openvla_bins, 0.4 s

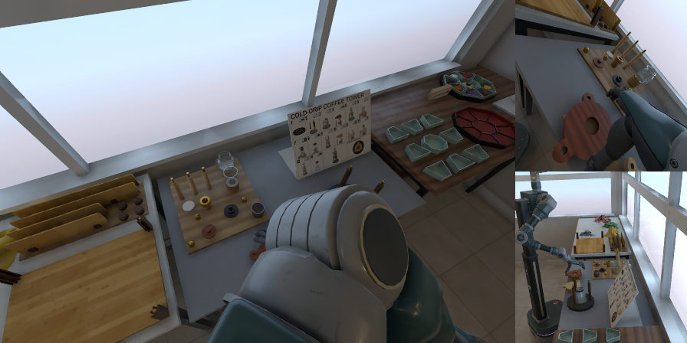R 57 279 768, 0 60 80, -78 -50 37, 96, tips 15 -33 110, 21 125 111, 4 126 112, -13 125 109, -29 120 89. Base. Head -61 53. Camera 845, 0 -60 -80

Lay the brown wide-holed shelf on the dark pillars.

127 141 145 128 128 128 255 128 130 131 128 123 132 128 123 132 128 124 132 129 123 133 128 128 128 128 128
